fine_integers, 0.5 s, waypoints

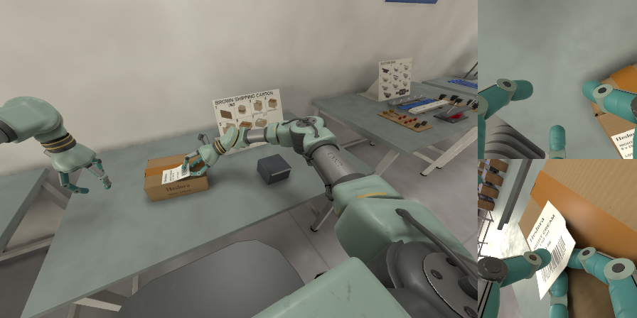R 620 -22 114, 11 86 -50, -6 -50 -87, 14, tips 0 -16 147, 13 8 146, -12 9 145. L 600 263 179, -5 -3 -100, 99 -16 -5, 56, tips 0 36 146, 31 -18 147, -31 -18 147. Base. Head -23 42. Camera 105 -33 596, 68 -30 -67, -40 -92 0
61987,-2248,11377,-20920,1365,-820,1442,0,-1596,14668,1299,806,14649,-1152,860,14506,60023,26316,17869,-23804,-20302,941,5579,0,3614,14647,3097,-1768,14661,-3105,-1800,14701,0,0,0,-4083,7325

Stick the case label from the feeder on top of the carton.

61822,-2228,11394,-20916,1394,-752,2036,0,-1524,14597,1375,788,14634,-2052,1060,14806,60000,26328,17891,-23799,-20303,931,5565,0,3543,14614,3131,-1776,14668,-3130,-1826,14707,-41,1,3,-4081,7326
